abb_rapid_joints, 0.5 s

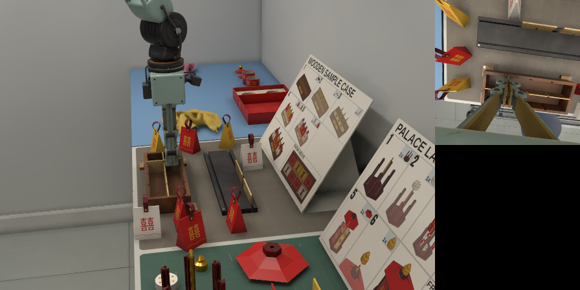R joints -37 58 92 0 30 38, 701 516 54, 0 0 -100, 0 -100 0, 1. Torso joints 225. Camera 644 -803 651, 12 91 -40, 99 -15 -3
MoveAbsJ [-37.5,58.0,92.3,0.2,29.7,37.5], vmax, fine, tool0;
g_MoveTo 1.5;
Set_torso [224.6];

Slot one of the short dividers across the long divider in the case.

MoveAbsJ [-37.5,58.5,92.3,0.2,29.0,37.5], vmax, fine, tool0;
g_MoveTo 0.0;
